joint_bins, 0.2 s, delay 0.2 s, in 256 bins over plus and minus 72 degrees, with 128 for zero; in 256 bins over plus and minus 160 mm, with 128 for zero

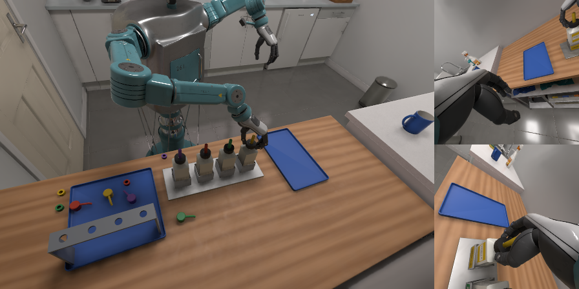R joints 108 40 -109 98 68 -50 50, 578 -153 153, 0 -1 -100, 94 33 0, 31, tips 15 23 124, 24 70 125, 7 69 125. L joints 143 66 -115 140 80 -76 74, 402 238 278, 0 0 -100, -100 1 0, 46, tips 15 -16 124, 23 -77 125, 6 -77 126. Torso joints 310. Base. Camera 719 -676 710, -32 59 -75, 82 57 10

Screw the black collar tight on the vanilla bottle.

126 116 131 122 127 99 167 38 129 133 126 127 125 127 128 125 127 128 128 128 128 128 128 128 120 128 128 128 128 128 128 128 128 128 128 128 128 128
